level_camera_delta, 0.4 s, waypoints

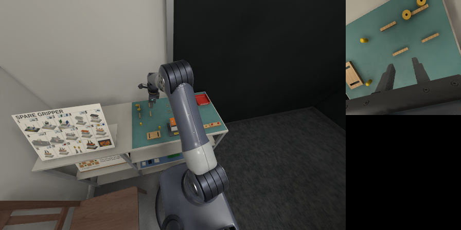R -150 621 585, -20 98 0, -7 -2 100, 38. Base. Head -13 52. Camera 732, 1 79 62, 100 -1 0

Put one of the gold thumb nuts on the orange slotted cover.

R364551578498508513500 B500500500
